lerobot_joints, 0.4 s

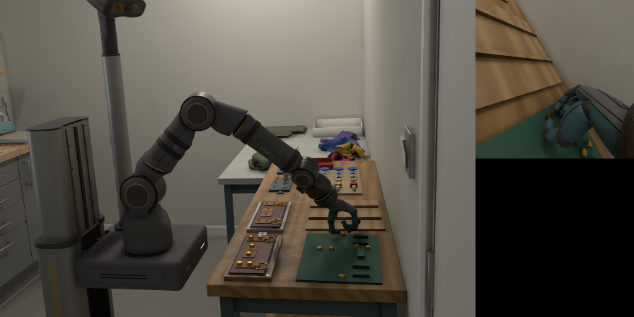R joints -2 32 5 98 27 16 -41, 577 104 11, 1 0 -100, 92 39 1, 10, tips 14 24 91, 15 56 91, 5 37 63. Torso joints 525. Base. Camera 585 -1309 546, -19 96 -22, 98 19 -6
{"j1.pos": -2.2, "j2.pos": 31.8, "j3.pos": 5.5, "j4.pos": 98.1, "j5.pos": 27.5, "j6.pos": 15.9, "j7.pos": -41.0, "grip.pos": 12, "thumb_x.pos": 14.5, "thumb_y.pos": 23.5, "thumb_z.pos": 90.8, "index_x.pos": 14.7, "index_y.pos": 55.7, "index_z.pos": 91.4, "middle_x.pos": 5.2, "middle_y.pos": 36.6, "middle_z.pos": 62.6, "t1.pos": 524.8, "forward.pos": 0.0, "left.pos": 0.0, "turn_left.pos": 0.0}

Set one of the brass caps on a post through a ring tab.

{"j1.pos": -1.4, "j2.pos": 32.7, "j3.pos": 6.4, "j4.pos": 98.3, "j5.pos": 27.9, "j6.pos": 14.8, "j7.pos": -42.0, "grip.pos": 11, "thumb_x.pos": 14.4, "thumb_y.pos": 24.6, "thumb_z.pos": 90.8, "index_x.pos": 14.6, "index_y.pos": 54.3, "index_z.pos": 91.4, "middle_x.pos": 5.4, "middle_y.pos": 36.6, "middle_z.pos": 63.1, "t1.pos": 524.8, "forward.pos": -0.1, "left.pos": 0.0, "turn_left.pos": 0.0}
